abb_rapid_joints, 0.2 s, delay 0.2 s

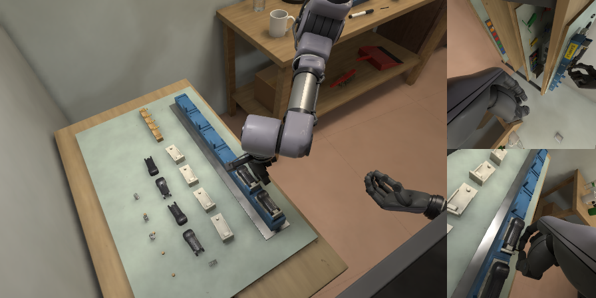R joints -21 11 103 11 -101 142, 216 -337 67, 17 38 -91, -77 -52 -36, 0, tips 15 39 108, 21 54 109, 5 45 63, -12 43 55, -28 40 50. L joints -6 -9 46 63 -86 21, 100 -60 41, -45 -80 40, -11 50 86, 10, tips 15 -34 124, 22 -59 125, 5 -59 125, -12 -60 122, -31 -61 110. Torso joints 661. Base. Camera 614 -269 707, -57 -25 -78, -34 94 -5
T_ROB_R: MoveAbsJ [-20.6,11.4,103.1,11.0,-101.5,142.2], vmax, fine, tool0;
T_ROB_R: g_MoveTo 0.0;
T_ROB_R: Set_thumb [15.1,38.9,107.8];
T_ROB_R: Set_index [21.5,53.6,109.3];
T_ROB_R: Set_middle [5.0,44.6,63.1];
T_ROB_R: Set_ring [-11.8,43.4,55.3];
T_ROB_R: Set_little [-27.7,40.0,50.4];
T_ROB_L: MoveAbsJ [-6.2,-9.2,45.7,62.9,-86.0,21.1], vmax, fine, tool0;
T_ROB_L: g_MoveTo 9.7;
T_ROB_L: Set_thumb [15.3,-34.5,124.4];
T_ROB_L: Set_index [21.5,-59.2,125.4];
T_ROB_L: Set_middle [5.0,-59.2,125.3];
T_ROB_L: Set_ring [-11.9,-59.8,121.8];
T_ROB_L: Set_little [-31.0,-61.0,109.6];
Set_torso [661.1];
Set_base [0.0,0.0,0.0];

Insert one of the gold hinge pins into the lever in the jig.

T_ROB_R: MoveAbsJ [-20.3,11.7,103.1,11.1,-101.5,142.2], vmax, fine, tool0;
T_ROB_R: Set_thumb [16.1,42.9,105.8];
T_ROB_R: Set_index [20.5,48.6,106.3];
T_ROB_R: Set_middle [5.0,44.6,63.0];
T_ROB_R: Set_ring [-11.6,43.5,55.2];
T_ROB_R: Set_little [-27.4,39.7,50.6];
T_ROB_L: MoveAbsJ [-6.2,-9.2,45.6,62.9,-86.0,21.1], vmax, fine, tool0;
T_ROB_L: g_MoveTo 9.6;
T_ROB_L: Set_thumb [15.4,-34.5,124.4];
T_ROB_L: Set_index [21.5,-59.2,124.7];
T_ROB_L: Set_middle [5.0,-58.6,124.6];
T_ROB_L: Set_ring [-12.4,-59.8,121.9];
T_ROB_L: Set_little [-31.1,-61.5,109.5];
Set_base [0.1,0.0,0.0];
